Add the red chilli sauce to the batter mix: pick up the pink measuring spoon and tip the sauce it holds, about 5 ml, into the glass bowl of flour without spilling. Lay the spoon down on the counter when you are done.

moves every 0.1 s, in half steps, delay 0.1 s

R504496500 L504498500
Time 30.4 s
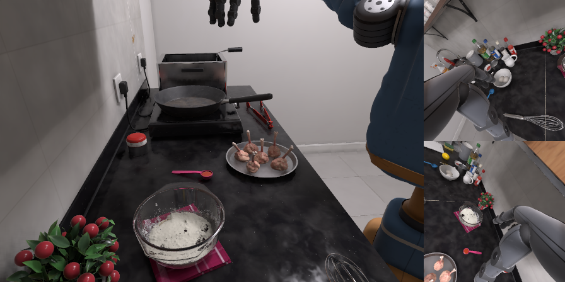C527 R516507413500600500435500424096t517487622i529606624m506607625r482607621e573474496 L561516307500600500565500576096t517513622i529394623m506393625r482393621e646487291

Rm500498500
R503498501m500481499r501490501
Rm500456486r504458495
Ri500499500m500444464r505437468
Rm500457457r504447448
Rm500480468r501474453
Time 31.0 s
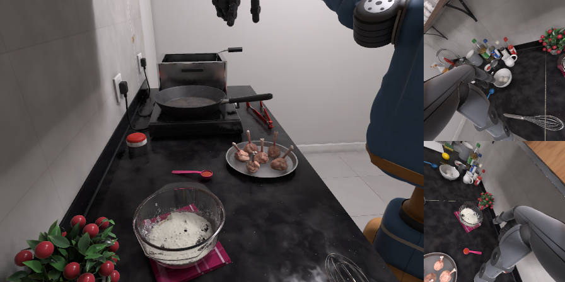C527 R515507413500600500435500424081t517487622i529606624m506564611r486566615e573474496 L561516307500600500565500576096t517513622i529394623m506393625r482393621e646487291

L503496501
Rm500498493r500500492
Ri500499501m500500495r500500497
R504504500t500506502i499489502m500500496
R504518500t500511502i498483500
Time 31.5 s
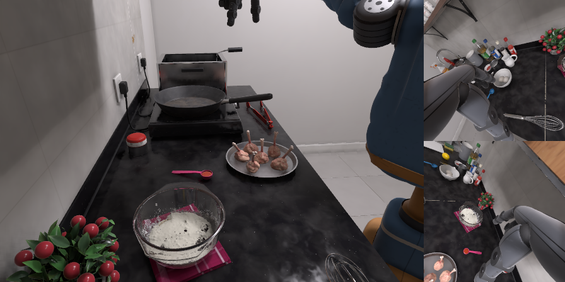C527 R515507413500600500435500424071t517487622i529605624m506544576r487540567e573474496 L561516307500600500565500576096t517513622i529394623m506393625r482393621e646487291

R501538502499500498500t500512502i499486499
R498560501t500511500i499490493
R492576498498498497500t500510494i499490486
R486582497500498496500t500509491i499489486
R480582498500498496500t500511485i499490490
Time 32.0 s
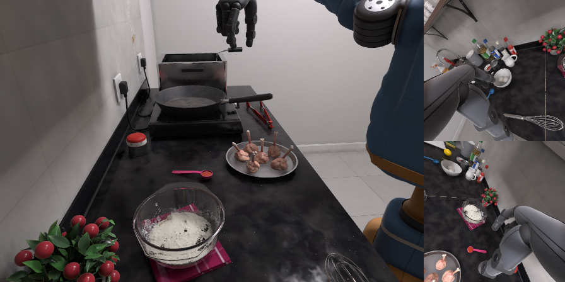C527 R514520413502600499436501424044t517503623i527583618m506544575r487540567e571477497 L561516307500600500565500576096t517513622i529394623m506393625r482393621e646487291

R476582496498498497500t500511488i499490497
R469580496497498495500t500511492i500497499
R465576496498498494500t500508498i500498500
R462574496498498494500t500506498i499492498m500500499r500500499
R458574493498498494500t500501499i500497500m500499500r500501500
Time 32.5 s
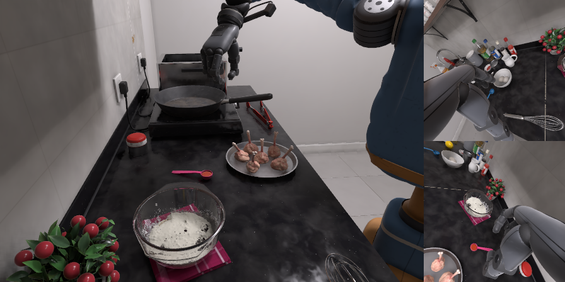C527 R505545412509600498438504422021t517520608i526572609m506544575r487540567e562483495 L561516307500600500565500576096t517513622i529394623m506393625r482393621e646487291

R454572494497498495500t500502499m500499500
R452570492497498495500i500499500m500500501
R451568493498498494500t501509498i499491496m500500497r500500497
R451566493497498492500t500501500i500499500m500501500r500499500
R451566493496498493500i500504502
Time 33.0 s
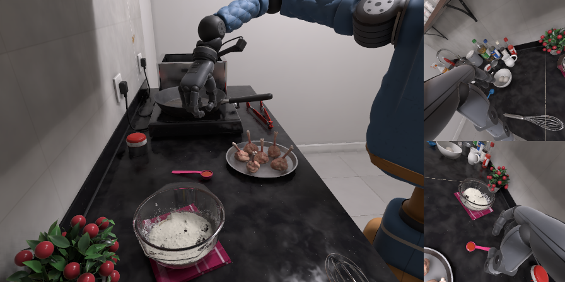C527 R492566409516599496440506421011t518526606i525563607m506544574r487541566e548495488 L561516307500600500565500576096t517513622i529394623m506393625r482393621e646486291

R451568493497498495500i501507503
R452570492498498494500t500498501m500500501
R456572494498498494500i500501500
R462572496497498495500
R472568496498498497500
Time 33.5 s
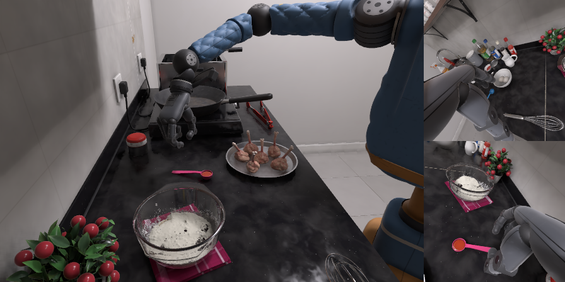C527 R479584407522597494442508419016t517524607i526569609m506544575r487540567e538511478 L561516307500600500565500576096t517513622i529394623m506393625r482393621e646486291

R482560497499498498500
R492548498
R497532499
R500518500
R502508499
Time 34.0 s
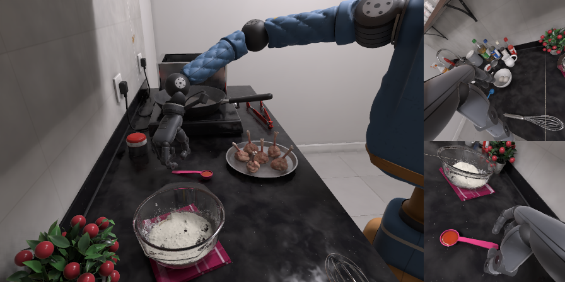C527 R474600407525597493443509418016t517523608i526569609m506544575r487540567e534522470 L561516307500600500565500576096t517513622i529394623m506393625r482393621e646486291

hold
hold
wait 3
R506492501
hold
hold
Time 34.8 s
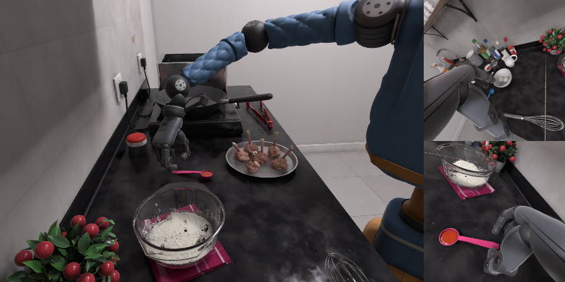C527 R474601406525597493443508418016t517523608i526569609m506544575r487540567e533522470 L561516307500600500565500576096t517513622i529394623m506393625r482393621e646486291

hold
Rt500501500i500499500
R503500501t500504499i500496498m500500499r500501499
R502504499t500502500i500498500m500499500r500501500
R503506498t500504499i500496499m500500499r500500499
R503506498t500498501i500500501
